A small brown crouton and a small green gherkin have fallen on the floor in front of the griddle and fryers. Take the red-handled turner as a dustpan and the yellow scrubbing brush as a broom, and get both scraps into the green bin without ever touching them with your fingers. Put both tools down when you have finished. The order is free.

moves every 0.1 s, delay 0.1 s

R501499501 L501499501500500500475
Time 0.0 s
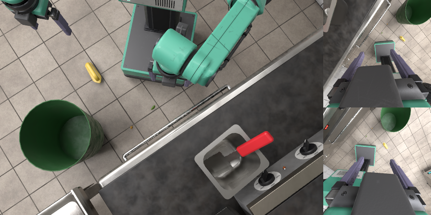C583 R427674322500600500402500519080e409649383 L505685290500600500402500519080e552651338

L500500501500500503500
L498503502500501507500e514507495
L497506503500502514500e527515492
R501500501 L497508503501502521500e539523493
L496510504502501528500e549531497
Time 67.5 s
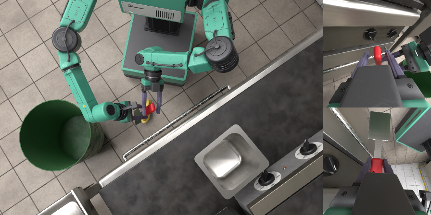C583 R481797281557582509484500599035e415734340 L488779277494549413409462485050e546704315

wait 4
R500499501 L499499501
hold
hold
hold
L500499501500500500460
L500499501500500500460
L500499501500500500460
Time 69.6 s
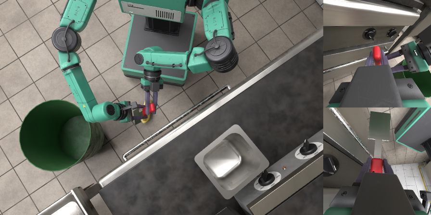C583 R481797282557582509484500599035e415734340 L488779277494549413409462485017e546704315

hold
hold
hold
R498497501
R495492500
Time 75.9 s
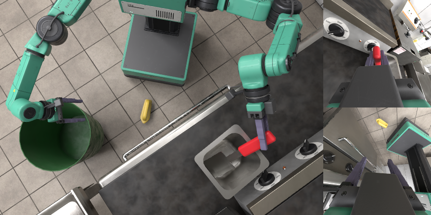C583 R418777281557582509483500599065e405726345 L574702244525541412442434452017e597708350

hold
hold
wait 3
L501498501
hold
hold
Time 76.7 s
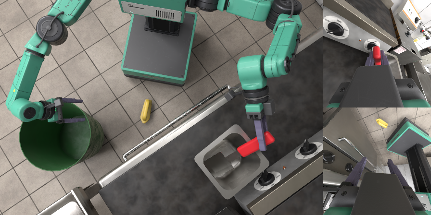C583 R418777281557582509483500599065e405726345 L574703244525541412442434452017e597708350

hold
L500499502500500500537
hold
hold
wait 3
L499498503
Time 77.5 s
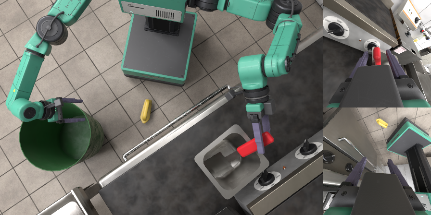C583 R418777281557582509483500599065e405726345 L574703244525541412442434452054e597708350

L498497507
L496494513
L495490520
L493487526
L491485531
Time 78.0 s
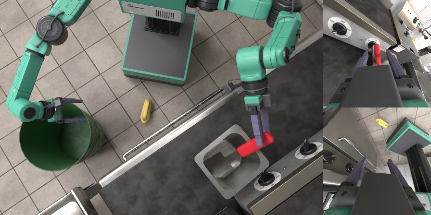C583 R418777281557582509483500599065e405726345 L573700250525541412442434453054e598709352

L491485532
L491486528
L493489522
L496492515
L498496509
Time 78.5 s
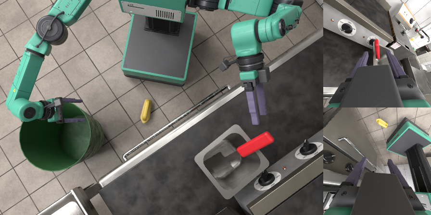C583 R418777281557582509483500599065e405726345 L568693264525541412442434453054e599710354

hold
hold
L500499501
hold
hold
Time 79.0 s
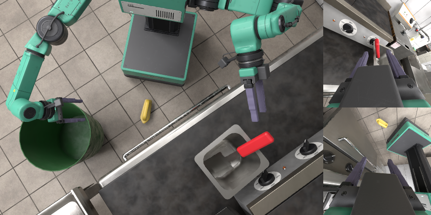C583 R418777281557582509483500599065e405726345 L568692266525542412442434452054e599709355

hold
hold
hold
hold
hold
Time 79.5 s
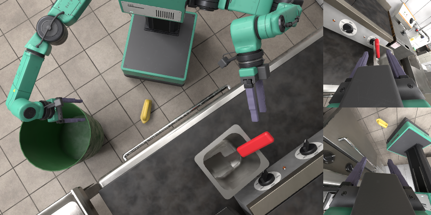C583 R418777281557582509483500599065e405726345 L568692266525541412442434452054e599709355

done
